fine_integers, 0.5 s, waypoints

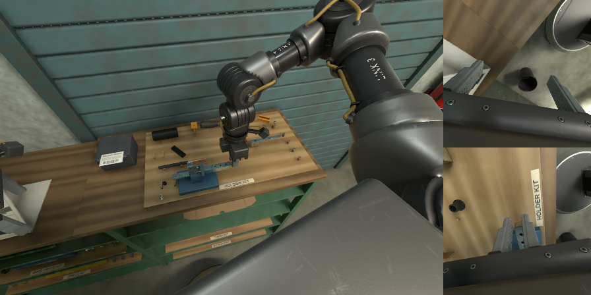R 428 -238 90, 0 -1 -100, -98 19 0, 17. L 470 303 191, 0 0 -100, -97 -23 0, 110. Base. Head -27 50. Camera 120 -35 596, 57 -29 -77, -45 -89 0
42815,-23765,9040,19942,-24181,183,1722,46982,30261,19055,24575,-19504,3,11000,0,0,0,-4685,8708

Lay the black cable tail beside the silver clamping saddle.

44378,-21294,13833,14425,-27835,172,2522,46921,30301,19079,24580,-19509,23,11000,0,0,-3,-4683,8708
